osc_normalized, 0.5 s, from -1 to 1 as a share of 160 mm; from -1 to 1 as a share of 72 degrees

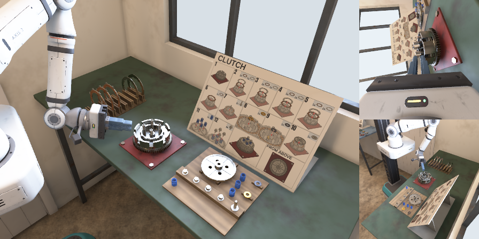R 455 28 88, 82 -54 -19, -16 10 -98, 8. Camera 188 -643 672, 45 64 -62, 82 -57 1

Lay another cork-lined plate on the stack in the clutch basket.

[-0.014, 0.039, 0.211, 0.133, 0.113, -0.081, 0.67]
